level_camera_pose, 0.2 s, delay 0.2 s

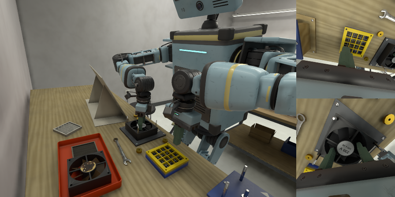R -3 380 666, 0 100 0, 17 0 99, 62. L 123 301 430, 0 100 0, -59 0 81, 0. Base. Camera 432, 3 34 94, 100 -8 0
R499595417500600500517500599062 L531575358500600500441500581000 B500500500

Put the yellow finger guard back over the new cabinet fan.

R499591417 L533581356498600502442497581000
